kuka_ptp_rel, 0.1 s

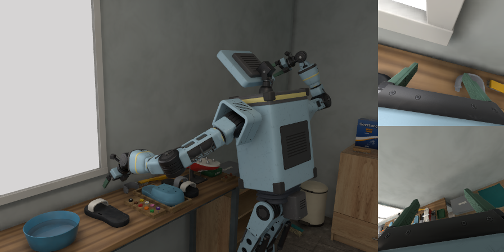R joints 37 91 40 106 -71 91 33, 329 -465 1446, 82 29 -49, 10 -92 -38, 110. L joints 35 61 -28 76 -123 42 12, 548 583 883, 64 9 -76, 14 -99 1, 109. Torso joints 501. Base. Camera -896 1340 1544, 73 -65 -22, -66 -75 1

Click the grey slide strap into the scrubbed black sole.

R: PTP_REL {A1 0.03, A2 0.00, A3 0.03, A4 0.05, A5 0.01, A6 0.04, A7 0.06}
L: PTP_REL {A1 2.95, A2 -1.88, A3 -1.76, A4 0.79, A5 -1.12, A6 6.31, A7 1.79}
